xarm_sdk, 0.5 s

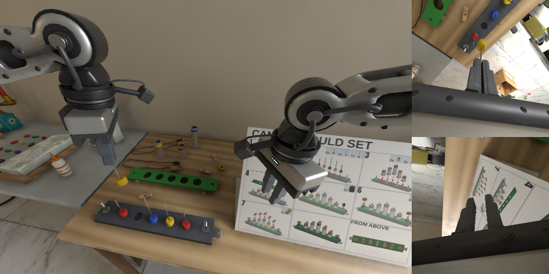R 347 -53 960, 0 0 -100, 82 58 0, 18. L 275 291 1033, -9 12 -99, -80 -60 0, 1. Base. Camera 124 27 1246, 78 25 -58, 30 -95 0
right.set_servo_cartesian([346.8, -53.5, 960.3, -179.9, 0.0, 125.2])
right.set_gripper_position(136)
left.set_servo_cartesian([275.4, 290.6, 1033.2, 179.9, 8.5, -52.8])
left.set_gripper_position(11)
base.move(0.0, 0.0, 0.0)

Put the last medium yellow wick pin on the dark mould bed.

right.set_servo_cartesian([346.9, -53.8, 960.2, -180.0, 0.0, 125.2])
left.set_servo_cartesian([274.1, 290.5, 1011.6, 179.9, 8.5, -49.4])
left.set_gripper_position(4)
base.move(0.0, 0.0, -0.1)
